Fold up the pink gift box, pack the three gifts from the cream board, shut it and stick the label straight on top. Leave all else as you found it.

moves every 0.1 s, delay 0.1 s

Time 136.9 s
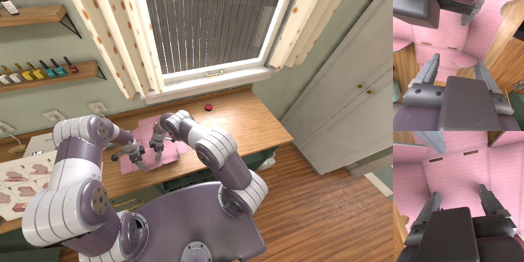C554 R434700354468594487460499592086e487596328 L422688335501600498540498408079e432571301

L491506521
L493507517
R502509498 L494506513
L496505508
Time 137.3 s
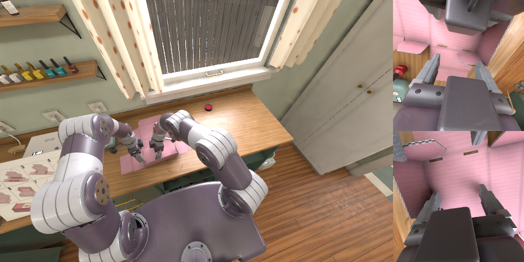C554 R434700354468594487460500592086e487596328 L418688343501600498540498408078e430574305

hold
hold
hold
R502500498
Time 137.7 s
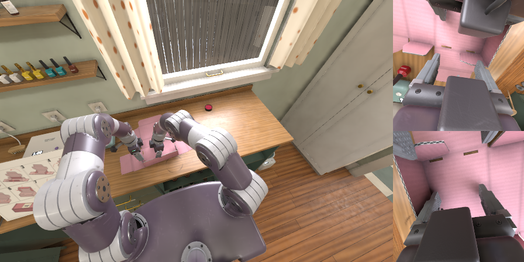C554 R434700354468594487460500592086e487596328 L417688345501600499540499408078e430575306

R502489497499500500500
R501475498
R501465498500501500500
R502467497
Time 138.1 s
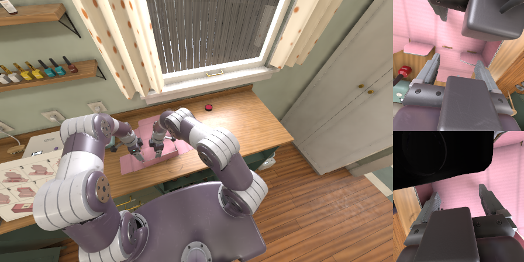C555 R435694352468594486461500592086e489591326 L417688345501600499540499408078e430575304

R502473496 L501502499
R503482492
R506489487
R509494479
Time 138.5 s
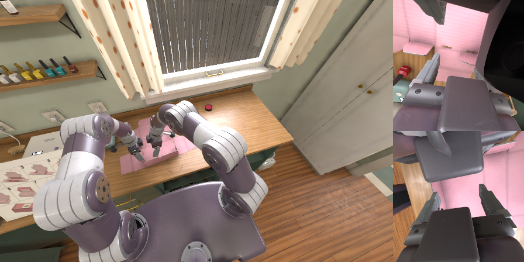C554 R436683351468594487462500592086e491582323 L417688345501600499540499408078e430575305

R512497473
R511498474
R510499478
R506500488500500499500
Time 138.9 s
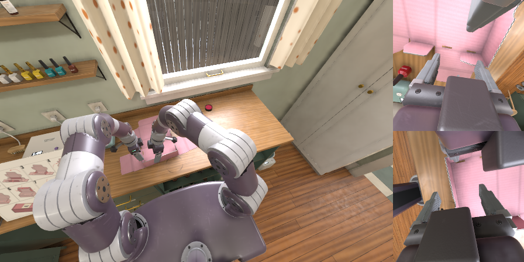C554 R441681339468594487462500592086e493575317 L417688345501600499540499408078e430575305

R502500496
hold
hold
hold
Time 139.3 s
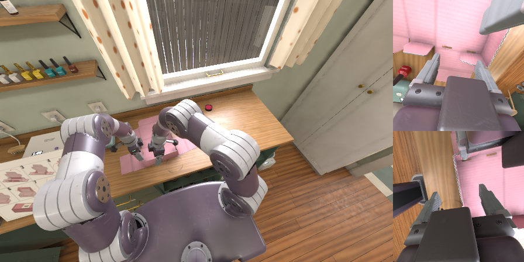C554 R442681337469594487462500592086e493574316 L417688345501600499540499408078e430575305

R501508499500500500460
R501518499500500500460
R501526499500500500460
R501529500
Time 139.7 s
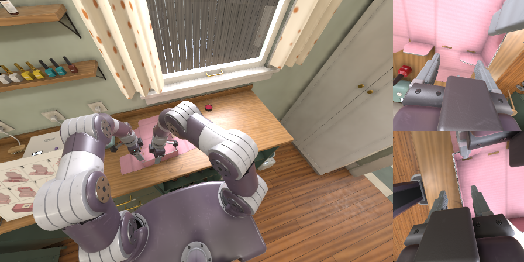C554 R442685337469594486462501592046e492577317 L417688345500600499540499408078e430575305

R501527500
R501522499
R501513499
hold
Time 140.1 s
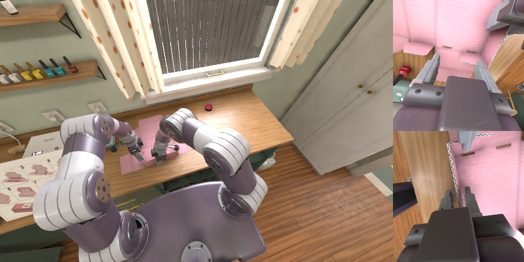C554 R442697337469594486461501592029e490587319 L417688345501600499540499408078e430575305

hold
hold
R501499500500500501493
hold
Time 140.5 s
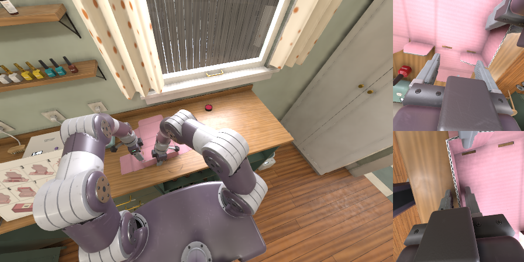C554 R442698337469594487462500592025e490588319 L417688345501600499540499408078e430575305

R500499499500500500493
hold
R501500499500500500494
hold
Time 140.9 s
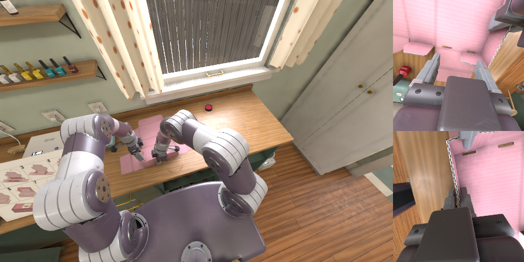C554 R441698337468594487461500592008e490588319 L417688345501600499540499408078e430575305

R501500500500500500497
hold
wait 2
R501501499 L500495502
R501503499 L499489505501501501500
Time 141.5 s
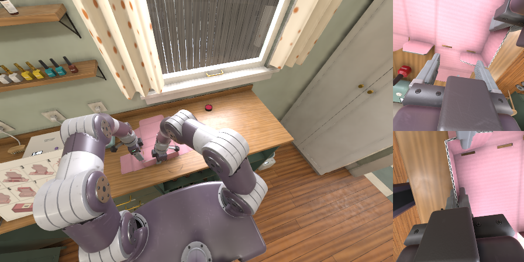C554 R441698338468594487462500592007e490588319 L417688345501600499540499408078e430575305

R501504499 L497488508
R501506499 L495491512
R501508499 L493495519500501500500
R501509499 L491498525
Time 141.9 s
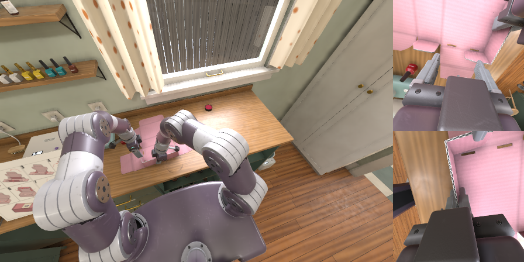C554 R441698338468594487462500592007e490588320 L416684349500600500539500408078e430574306

L488499528
L488500529
L490501524
L493502518
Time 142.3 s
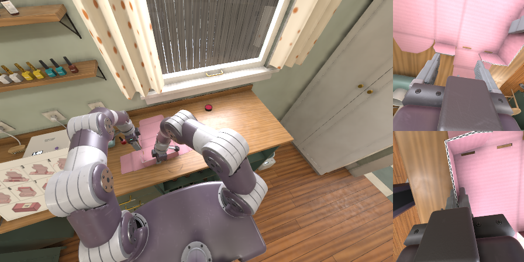C554 R441698338468594487462500593007e490588320 L411684361500600499538499408078e427580312

L496506512
L498512507
L499519503
L500524501
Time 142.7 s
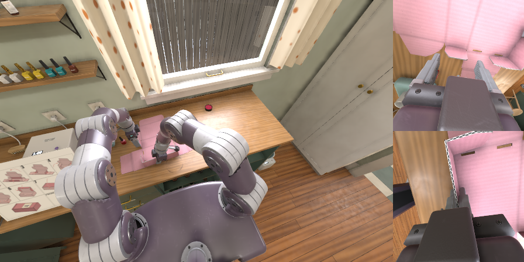C554 R441698338468594487462500593007e490588320 L409687366500600499538499408078e426586315

L500524500
L500519500
L501511500
hold
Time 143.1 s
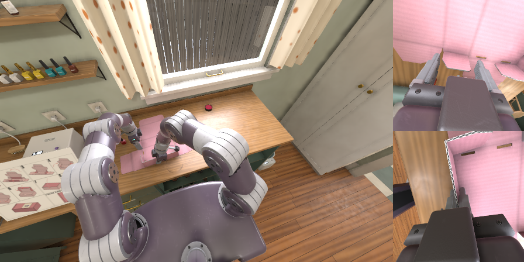C554 R441698338468594487462500593007e490588320 L408698366500600499538499408078e425594317

hold
hold
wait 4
L500500499
hold
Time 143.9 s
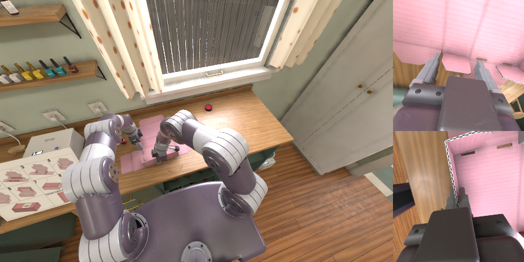C554 R441698338468594487462500593007e490588320 L409698366500600500538500408078e425594317

hold
hold
L503499499
L505499496500501500500
L504497495
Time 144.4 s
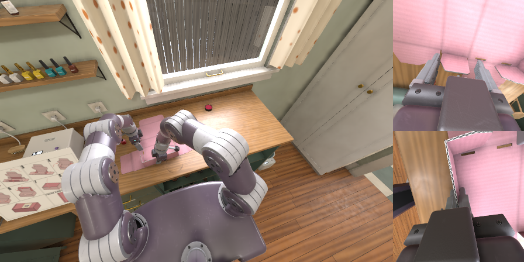C554 R441698338468594487462500593007e490588320 L409698366500600500538500408078e425594317

L503495495
L503494494
L503494492
L504493491
